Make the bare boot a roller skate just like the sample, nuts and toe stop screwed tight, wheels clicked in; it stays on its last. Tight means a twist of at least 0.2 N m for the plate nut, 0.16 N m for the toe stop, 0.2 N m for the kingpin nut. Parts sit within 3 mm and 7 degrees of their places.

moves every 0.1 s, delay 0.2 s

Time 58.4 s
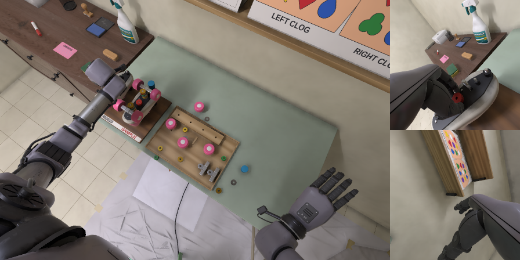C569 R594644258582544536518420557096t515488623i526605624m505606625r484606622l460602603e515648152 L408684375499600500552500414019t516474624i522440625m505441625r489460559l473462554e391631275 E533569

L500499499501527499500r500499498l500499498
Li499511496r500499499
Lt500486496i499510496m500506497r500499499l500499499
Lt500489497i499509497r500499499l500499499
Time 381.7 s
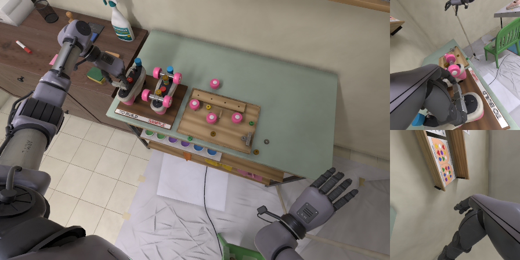C569 R595640262582544537518420557096t515488623i526605624m505606625r484606622l460602603e517645155 L423671371500600494402501521040t514491624i524418625m505455563r488458556l472460551e401612303 E533569

L500503500
L500503500
L500504500
L500504500
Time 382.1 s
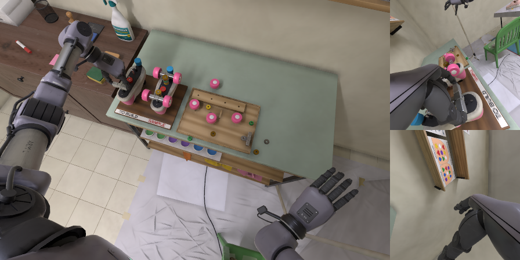C569 R595640262582544537518420557096t515488623i526605624m505606625r484606622l460602603e517645155 L423672371499600494402501521040t514491624i524418625m505455563r488458556l472460551e402613303 E533569

L500504501
L500504501
L500504500
L500504500
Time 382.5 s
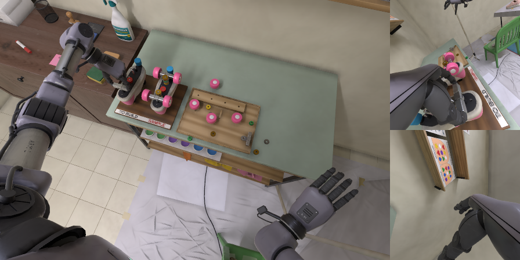C569 R595640262582544537518420557096t515488623i526605624m505606625r484606622l460602603e517645155 L423674371500600494402501521040t514491624i524418625m505455563r488458556l472460551e403613304 E533569

L500504500
L500504500
L500504500
hold
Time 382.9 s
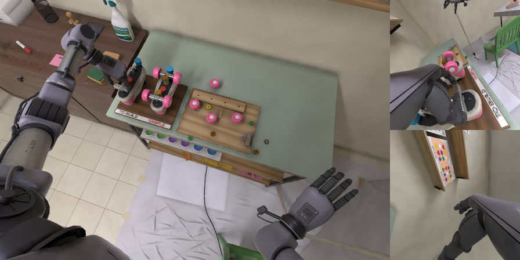C569 R595640262582544537518420557096t515488623i526605624m505606625r484606622l460602603e517645155 L423676371500600494402501521040t514491624i524418625m505455563r488458556l472460551e404613304 E533569

hold
hold
Lt503481498i498519497r500499500
Lt501494500i499506500r500499500
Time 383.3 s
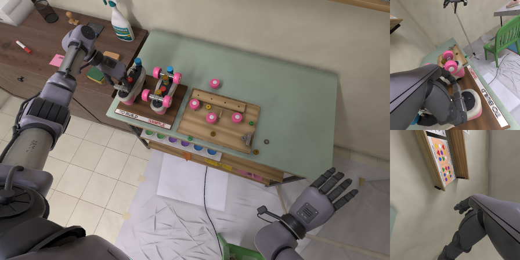C569 R595640262582544537518420557096t515488623i526605624m505606625r484606622l460602603e517645155 L423676371500600494402501521040t514492624i524418625m505455563r488458556l472460551e405614304 E533569

Lt500501500i500499500r500501500
Lr500501500
hold
Lt500501500i500499500
Lt500502500i500498500
Lt501507500i501492500m500501503r500501503l500501502
Lt501509500i501490500m500501506r500501505l500501504
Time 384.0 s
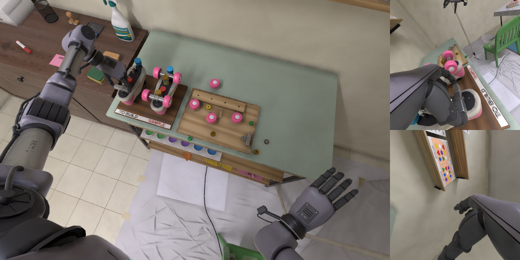C569 R595640262582544537518420557096t515488623i526605624m505606625r484606622l460602603e517645155 L423676371499600494402501521044t514494624i524415625m505455563r488458556l472460551e405614304 E533569

Lt501506500r500502506l501502505
Lt500502500i500497500m500500506r500501506l500501505
Lm500500506r500500505l500501504
Lr500500503
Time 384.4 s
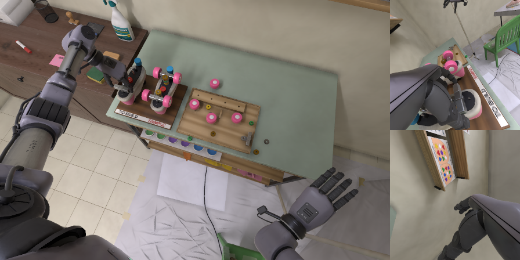C569 R595640262582544537518420557096t515488623i526605624m505606625r484606622l460602603e517645155 L423676371499600494402501521057t515502624i525405626m505456568r489460562l473462556e405614304 E533569

hold
L500499500m500500501r500500501l500500501
L500493500
L500488500
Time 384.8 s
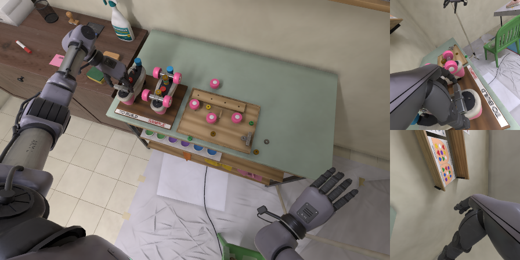C569 R595640262582544537518420557096t515488623i526605624m505606625r484606622l460602603e517645155 L423676371500600494402501521056t515502624i525405626m505456574r489460565l473463559e405614304 E533569

L499486500
L500488499
L500493499
L500498500
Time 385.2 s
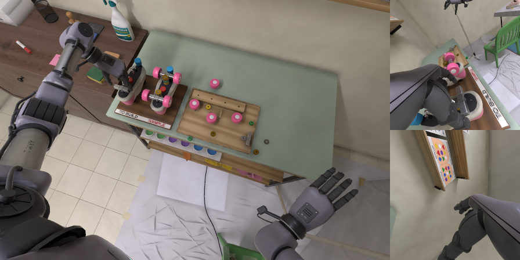C569 R595640262582544537518420557096t515488623i526605624m505606625r484606622l460602603e517645155 L423671371499600494402501521056t515502624i525405626m505456574r489460566l473463560e401612303 E533569

hold
L500500500
hold
Lt500501500i500499500
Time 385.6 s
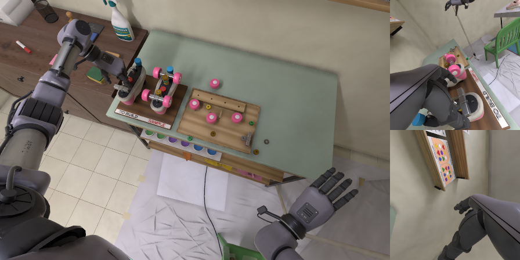C569 R595640262582544537518420557096t515488623i526605624m505606625r484606622l460602603e517645155 L423670371500600494402501521056t515502624i525405626m505456574r489460566l473463560e401612303 E533569

Lt500504500i500495500
Lt500508499i501492499
Lt500509499i501492499
hold
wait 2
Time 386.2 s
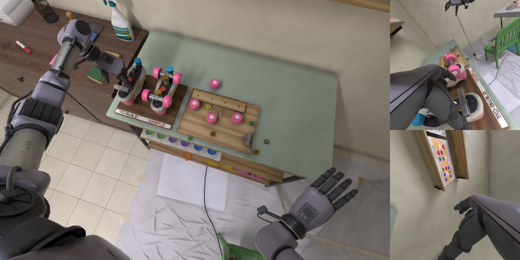C569 R595640262582544537518420557096t515488623i526605624m505606625r484606622l460602603e517645155 L423670371499600494402501521071t515512623i526395625m505456574r489460566l473463560e401612303 E533569

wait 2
L507499496t500494501i499506501
L515499491t500490501i499509501
L524499485500499500500t500488501i499511501
L532498480501498500500t500489499i499510499
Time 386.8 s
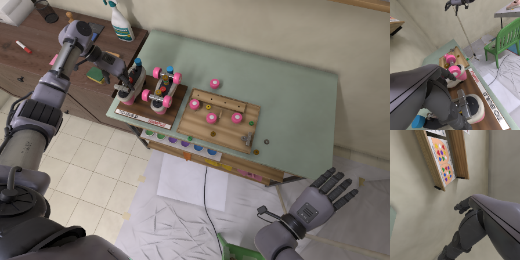C569 R595640262582544537518420557096t515488623i526605624m505606625r484606622l460602603e517645155 L426670369499600494402501521063t515507624i525401626m505456574r489460566l473463560e399613301 E533569

L542498474501498499500t500489493i499510494
L549498469500497499500t500489489i499510490
L552498468500497499500t501490486i500508487
L553499468501497499500t500490490i499509490
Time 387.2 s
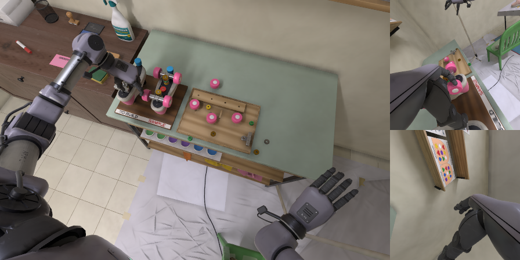C569 R595641262582544537518420557096t515488623i526605624m505606625r484606622l460602603e517645155 L444669358499600495402500518040t515491618i524416620m505456574r489460566l473463560e394618292 E533569

L553501467501497499500t500490495i499509494
L552505468501498499500t500495499i500499500
L546518472501498500500t500494499i499506498m500500499r500500499l500500499
L542532475501497500500t500499499i500502499m500500501r500501500l500499500
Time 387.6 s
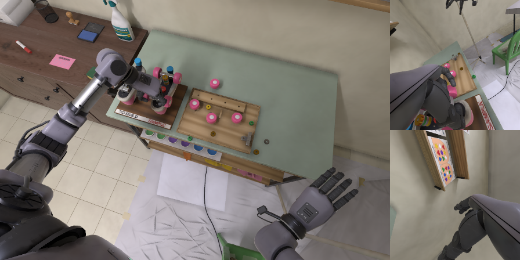C569 R595640262582544536518420557096t515488623i526605624m505606625r484606622l460602603e517645155 L467670344500600497401500514024t516480609i523426610m505456574r489460566l473463560e402630283 E533569

L536542477501497500500t500497500i500502499r500501500l500500501
L533548479501497500500i500502500m500500501r500500501l500500501
L532549480501497500500t500499499i500504499m500500499r500499500l500500499
L530547481502498500500t500494498i499509497m500500497r500499498l500500497
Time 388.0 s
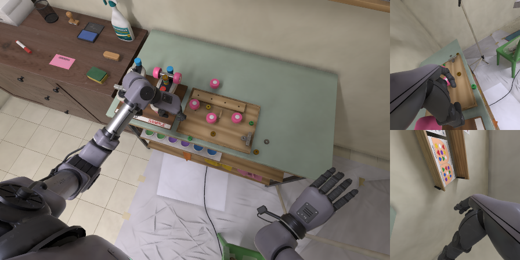C569 R595640262582544536518420557096t515488623i526605624m505606625r484606622l460602603e516645155 L483687334500600498400500509020t516477609i523428610m505456575r489461566l473462560e422645269 E533569

L526540483502498500500t499500500i500501500m500500499r500500499l500500499
L521532487t500498500i500502500
L515523492501499500500t500503501i500496502m500500502r500500501l500500502
L509514495501499500500i500498501m500500501r500500501l500500501
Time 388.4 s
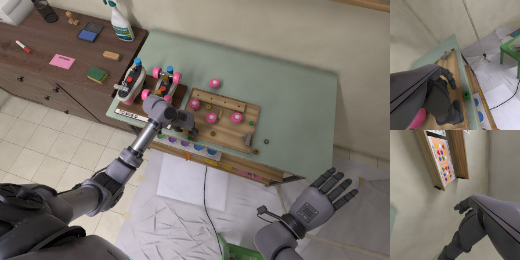C569 R595640262582544536518420557096t515488623i526605624m505606625r484606622l460602603e516645155 L495705326500600499400500506015t515474608i523433609m505456573r489460565l473462558e438649259 E533569

L504507497
hold
hold
hold
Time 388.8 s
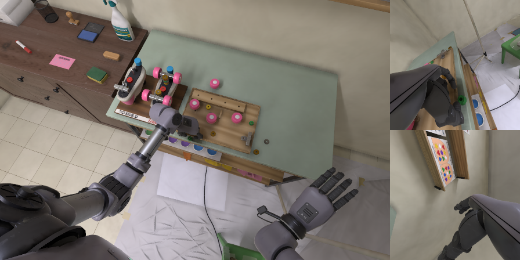C569 R595640262582544537518420557096t515488623i526605624m505606625r484606622l460602603e517645155 L498709325500600500400500505018t515476608i523431610m505457574r489460566l473462559e441649257 E533569

hold
L499505500
L499510500
L500512500
L500513500
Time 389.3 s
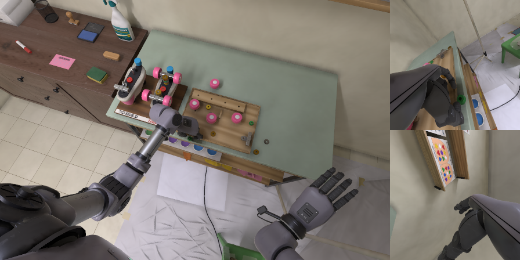C569 R595640262582544537518420557096t515488623i526605624m505606625r484606622l460602603e517645155 L497711325500600500400500505018t515476608i523431610m505457574r489460566l473462559e441649257 E533569

L500512500
L500509500
L500504500
hold
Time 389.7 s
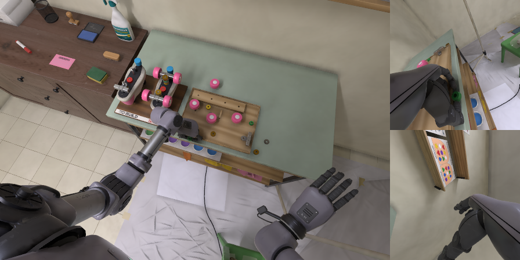C569 R595640262582544537518420557096t515488623i526605624m505606625r484606622l460602603e517645155 L497716325500600500400500505018t515476608i523431609m505457574r489460566l473462559e442649258 E533569

hold
Lt500497500i500503500
Lt500495500i500505500
hold
Li500505500
Li500504500
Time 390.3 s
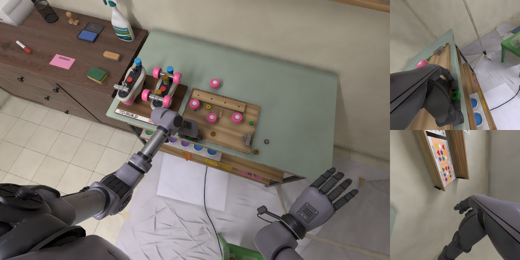C569 R595640262582544537518420557096t515488623i526605624m505606625r484606622l460602603e517645155 L498716325500600500400500505013t515473608i523435609m505457574r489460566l473462559e442649258 E533569

L500501500t500499500i500504500
Lt500498500i500504500
Lt500497500i500504500
Lt500499500i500501500
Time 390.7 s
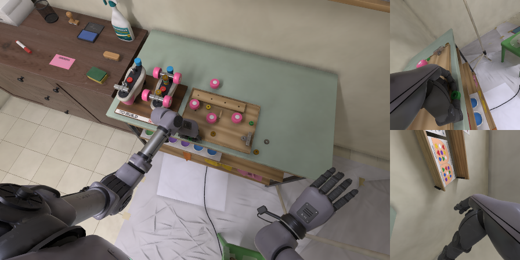C569 R595640262582544537518420557096t515488623i526605624m505606625r484606622l460602603e517645155 L497716325500600500400500505009t516471608i522439609m505457574r489460566l473462559e442649258 E533569

Lt501497499i500502498m500500497r500500498l500500498
Lt501496499i500503498r500500497
Lt501495499i500505498m500500497l500500497
Lm500500497r500500497
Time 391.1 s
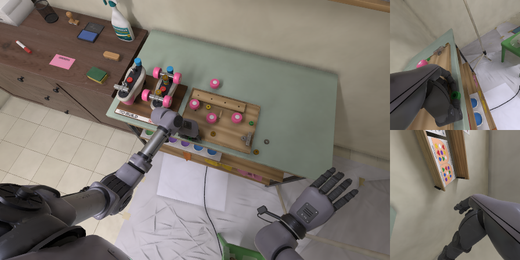C569 R595640262582544537518420557096t515488623i526605624m505606625r484606622l460602603e517645155 L497716325500600500400500505007t516470608i522440609m505456573r489460565l473462558e442649258 E533569

Lm500500497r500500497l500500498
Lm500500497l500500498
Lm500500497r500500497l500500498
hold
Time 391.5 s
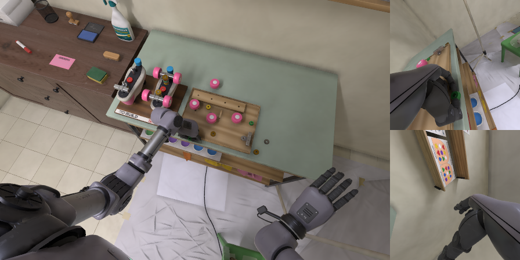C569 R595640262582544537518420557096t515488623i526605624m505606625r484606622l460602603e517645155 L497716325500600500400500505006t516470608i522441609m505456569r489460561l473462556e442649258 E533569

Lt501495499i500505499m500500497r500499497l500499498
L500497500
L499490500m500500497r500499498l500499498
L495481504
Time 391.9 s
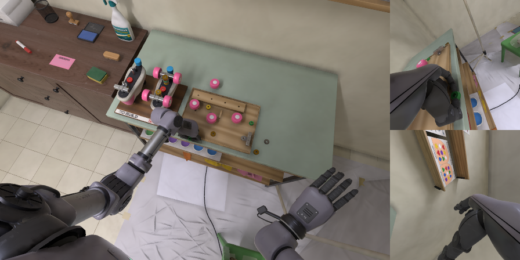C569 R595640262582544537518420557096t515488623i526605624m505606625r484606622l460602603e517645155 L497716325500600500400500505006t515469608i522442609m505456565r488459558l473462553e442649258 E533569

L488472509500501500500
L482463513500502500500t501495498i500505497m500499499r500499499l500499499
L477456516500503500500
L474452518500503500500
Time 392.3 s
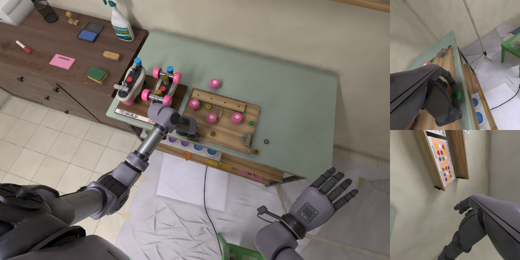C569 R595640262582544537518420557096t515488623i526605624m505606625r484606622l460602603e517645155 L494706327500600500400500506006t515469608i522442610m505456563r488459557l473461552e435649260 E533569

L474451519499503500500
L474450519499503500500
L473449520
L470456521500502500500
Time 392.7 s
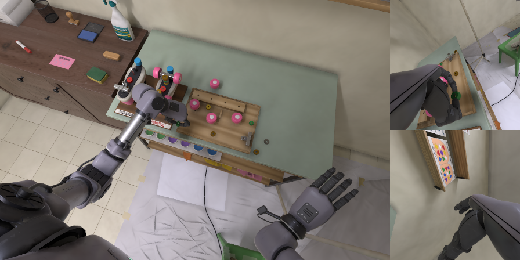C569 R595640262582544537518420557096t515488623i526605624m505606625r484606622l460602603e517645155 L483685335500600501401500510006t515469608i522442609m505455563r488458556l472460551e419643271 E533569

L465464525500503500500
L459476529499503500500
L454489533499503500500
L451499534500503499500
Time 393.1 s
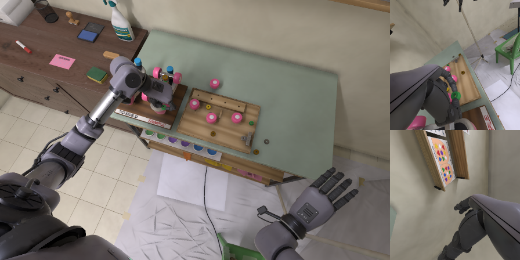C569 R595640262582544537518420557096t515488623i526605624m505606625r484606622l460602603e517645155 L468667345499600501401499514006t515469608i522442609m505455563r488458556l472460551e401628285 E533569

L452503534500503499500
L451505534500502500500
L452507534500502501500
L456508531500502501500
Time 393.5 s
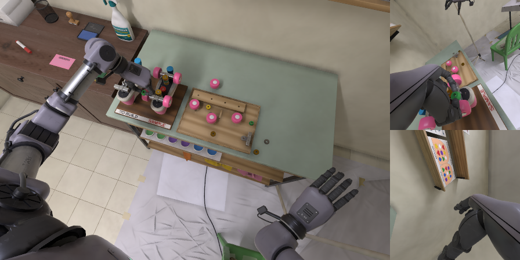C569 R595641262582544537518420557096t515488623i526605624m505606625r484606622l460602603e517645155 L447666360500600500402500519006t515469608i522442609m505455563r488458556l472460551e395617294 E533569

L464507526501502501500
L473505519501502501500
L482504512
L490503507
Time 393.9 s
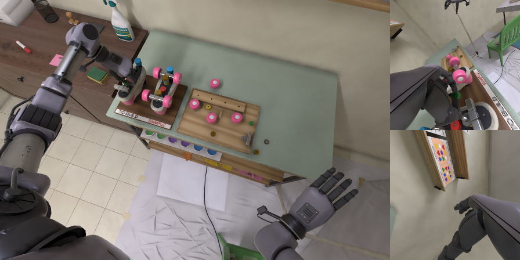C569 R595640262582544537518420557096t515488623i526605624m505606625r484606622l460602603e517645155 L429669372501600500402500522006t515469608i522442609m505455563r488458556l472460551e401613302 E533569

hold
hold
hold
hold
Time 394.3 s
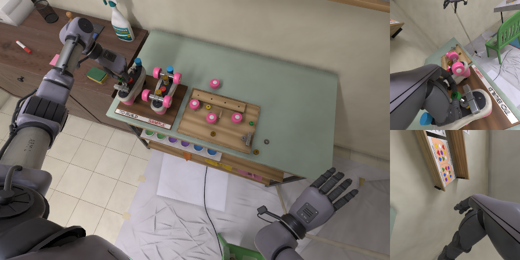C569 R595640262582544537518420557096t515488623i526605624m505606625r484606622l460602603e517645155 L425670375500600500403500523006t515469608i522442609m505455563r488458556l472460551e403612304 E533569

L500502501500501500500
L500505501
L500506500
L500506500500501501500
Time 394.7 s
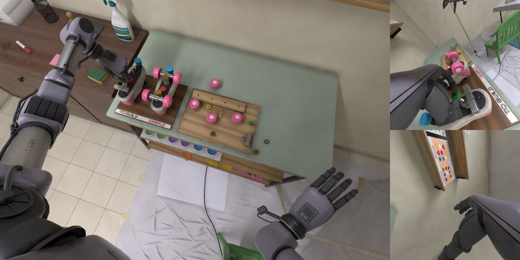C569 R595640262582544537518420557096t515488623i526605624m505606625r484606622l460602603e517645155 L425671375500600500403500523006t515469608i522442609m505455563r488458556l472460551e405612305 E533569

L500506500
L500505501
L499505501
L500505500
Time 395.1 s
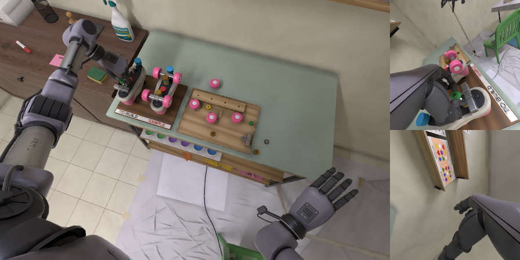C569 R595640262582544537518420557096t515488623i526605624m505606625r484606622l460602603e517645155 L425674375499600500403499524006t515469608i522442609m505455563r488458556l472460551e407613306 E533569

L500505500
L500505500
L500505500
L500505500
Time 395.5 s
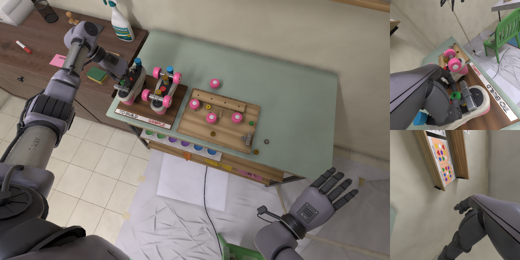C569 R595640262582544537518420557096t515488623i526605624m505606625r484606622l460602603e517645155 L425676375499600500403499524006t515469608i522442609m505455563r488458556l472460551e408613306 E533569

L500505500
L500505500
L500505500
L500505500
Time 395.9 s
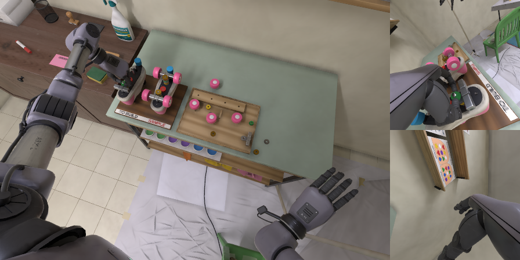C569 R595640262582544537518420557096t515488623i526605624m505606625r484606622l460602603e517645155 L425678375499600500403499524006t515469608i522442609m505455563r488458556l472460551e410613307 E533569

L500504500
L500502500
hold
hold
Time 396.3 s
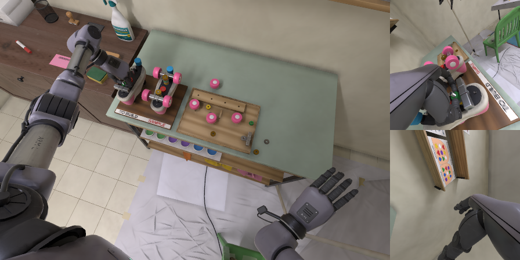C569 R595640262582544537518420557096t515488623i526605624m505606625r484606622l460602603e517645155 L425680375499600500403499524006t515469608i522442609m505455563r488458556l472460551e411613307 E533569

Lt501498499i500502499
Lt500499500i500501500
Lt500501500i500499500
hold
Lt500501500i500499500
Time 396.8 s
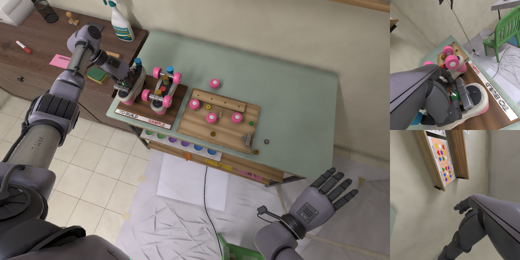C569 R595640262582544537518420557096t515488623i526605624m505606625r484606622l460602603e517645155 L425680375499600500403499524007t515470608i522441609m505455563r488458556l472460551e410613307 E533569

Lt500502500i500499500
Lt500506500i500494500m500500501
Lt501508501i501490500m500501505r500502505l500501504
Lt501505500i501489500m500501506r500503506l501502505
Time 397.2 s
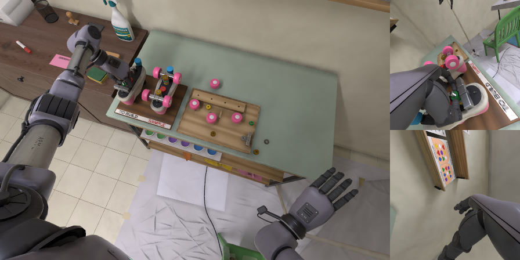C569 R595640262582544537518420557096t515488623i526605624m505606625r484606622l460602603e517645155 L425680375499600500403499524011t515473608i522439609m505455563r488458556l472460551e410613307 E533569

Lt501500500i500496500m500500506r500502508l501502506
Lm500500506l500501504
Lt500498500i500502500m500500505r500499504l500500503
L500496500m500500504
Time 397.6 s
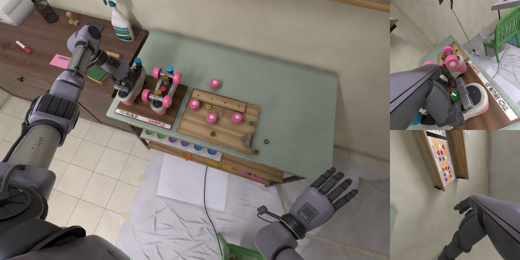C569 R595640262582544537518420557096t515488623i526605624m505606625r484606622l460602603e517645155 L425680375499600500403499524018t516476608i523431609m505456570r489460564l473463557e411613307 E533569

L500491500m500500502r500500501
L499485500
L500479500
L500480500
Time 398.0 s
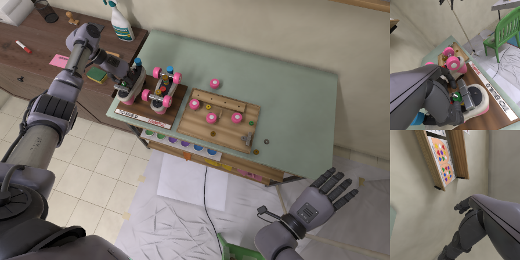C569 R595640262582544537518420557096t515488623i526605624m505606625r484606622l460602603e517645155 L425676375499600500403499524017t516475608i523432609m505456574r489460566l473462559e408613306 E533569

L500484500
L501490500
L500496500499500499500
hold
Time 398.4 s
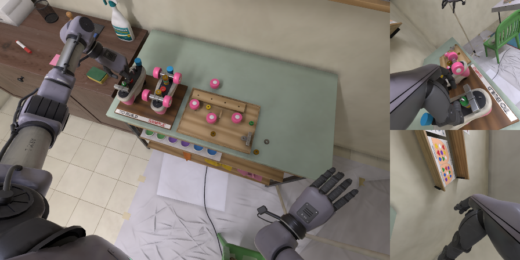C569 R595640262582544537518420557096t515488623i526605624m505606625r484606622l460602603e517645155 L425669375499600500403499524017t516475608i523432609m505456574r489460566l473462559e404612305 E533569

L500500500
hold
B502497500
B506489500
B511478500
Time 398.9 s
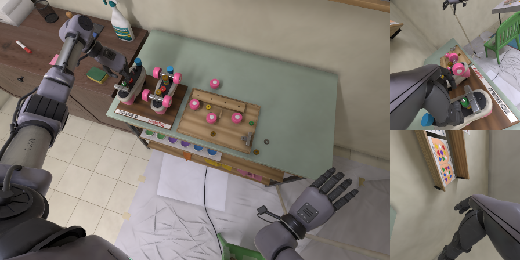C569 R595641262582544537518420557096t515488623i526605624m505606625r484606622l460602603e517645155 L425669375500600500403500524017t516475608i523432609m505456574r489460566l473462559e405612305 E533569

B516467500
B521458500
B525450500
B527445500
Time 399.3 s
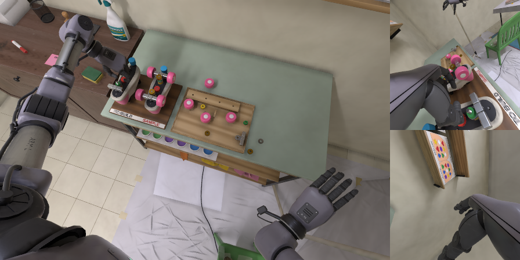C569 R597643260582544536518420557096t515488623i526605624m505606625r484606622l460602603e522648152 L428672373500600500403500524017t516475608i523432609m505456574r489460566l473462559e410614303 E533569

B527445500
B527446500
B526449500
B523454500
